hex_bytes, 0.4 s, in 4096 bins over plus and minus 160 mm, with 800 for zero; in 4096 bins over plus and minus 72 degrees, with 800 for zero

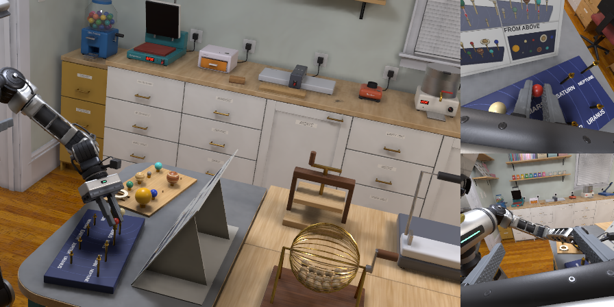R -520 569 1357, 29 7 95, 95 -13 -28, 110. L -204 839 1417, 53 70 -48, -68 0 -74, 17. Camera 1826, 5 39 92, 99 -13 0

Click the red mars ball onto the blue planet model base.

8008008008008008000007D380082F800800800EB7
